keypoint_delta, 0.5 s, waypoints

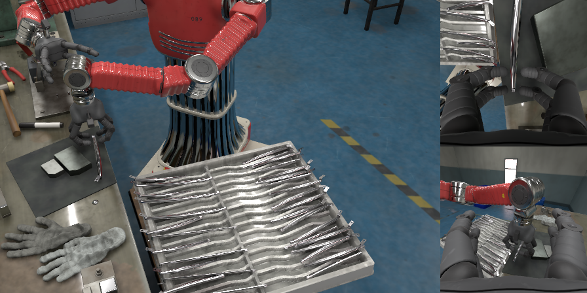R -419 717 1136, 71 7 -70, -70 -9 -71, 126, tips 18 -74 147, 18 74 147, -18 74 147, -18 -74 147. L -374 917 1044, 1 100 -2, -95 0 -32, 18, tips 18 18 130, 18 -17 130, -18 -17 130, -18 17 130. Camera 1663, 0 67 74, 100 0 0

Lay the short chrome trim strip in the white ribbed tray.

R500500500 L498519504495501503503501508t500500500i500499500m500499500r500501500
